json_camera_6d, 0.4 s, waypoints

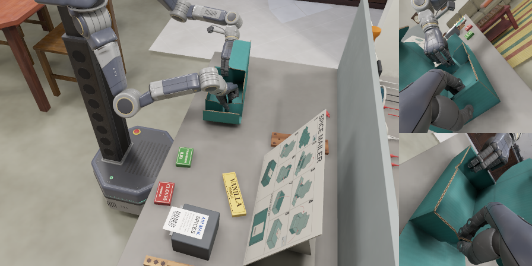R 114 -108 1354, 29 73 62, 30 -69 66, 0, tips 15 37 124, 24 48 125, 7 49 123, -10 40 59, -21 40 53. L 118 -269 1515, 0 87 50, 19 -49 85, 5, tips 17 -42 121, 23 -61 125, 6 -61 125, -10 -43 56, -22 -41 51. Base. Camera 942, -1 -70 -72
{"right": {"position": [0.114, -0.108, 1.354], "rotation": [-0.909, 0.010, 0.416, 0.296, -0.688, 0.663], "gripper": 0.000, "thumb": [0.015, 0.037, 0.124], "index": [0.024, 0.048, 0.125], "middle": [0.007, 0.049, 0.123], "ring": [-0.010, 0.040, 0.059], "little": [-0.021, 0.040, 0.053]}, "left": {"position": [0.118, -0.269, 1.515], "rotation": [-0.981, -0.094, 0.170, 0.194, -0.492, 0.849], "gripper": 0.005, "thumb": [0.017, -0.042, 0.121], "index": [0.023, -0.061, 0.125], "middle": [0.006, -0.061, 0.125], "ring": [-0.010, -0.043, 0.056], "little": [-0.022, -0.041, 0.051]}, "base": [0.000, 0.000, 0.000]}

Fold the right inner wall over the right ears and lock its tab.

{"right": {"position": [0.117, -0.103, 1.355], "rotation": [-0.914, -0.003, 0.407, 0.296, -0.689, 0.661], "gripper": 0.000, "thumb": [0.015, 0.038, 0.124], "index": [0.024, 0.047, 0.125], "middle": [0.007, 0.048, 0.123], "ring": [-0.010, 0.041, 0.057], "little": [-0.021, 0.041, 0.053]}, "left": {"position": [0.117, -0.257, 1.527], "rotation": [-0.981, -0.128, 0.142, 0.188, -0.514, 0.837], "gripper": 0.004, "thumb": [0.017, -0.041, 0.121], "index": [0.023, -0.060, 0.125], "middle": [0.006, -0.060, 0.125], "ring": [-0.010, -0.042, 0.057], "little": [-0.021, -0.041, 0.052]}, "base": [0.000, 0.000, 0.000]}
